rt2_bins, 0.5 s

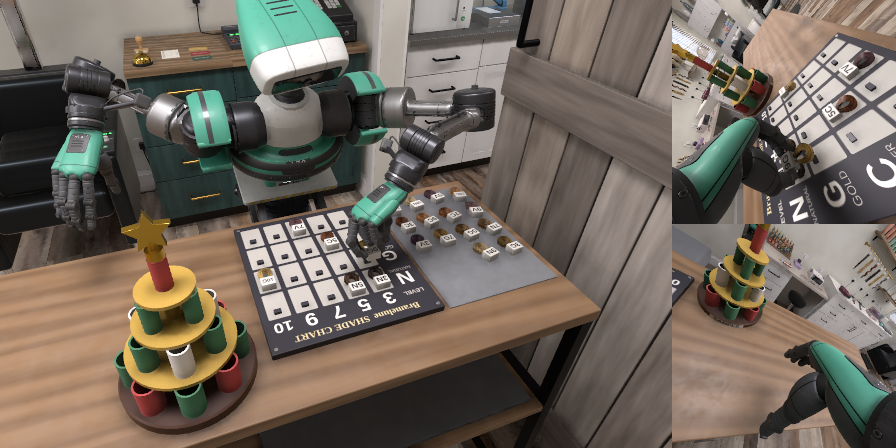R 367 -436 1024, 1 -1 -100, 92 -38 1, 96, tips 15 -12 123, 21 106 124, 4 106 125, -13 107 122, -28 104 102. L 555 32 931, 17 1 -98, -6 100 0, 24, tips 15 -26 124, 24 -64 126, 6 -65 125, -10 -42 57, -22 -41 52. Base. Camera 1183 -271 1503, -75 28 -60, 35 94 0

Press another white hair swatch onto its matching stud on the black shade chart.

0 128 128 128 128 128 128 0 128 128 128 128 128 128 128 128 128 128 128 128 128 128 128 110 41 121 126 129 118 230 128 128 128 128 128 128 128 128 128 128 128 128 128 127 127 128 128 128
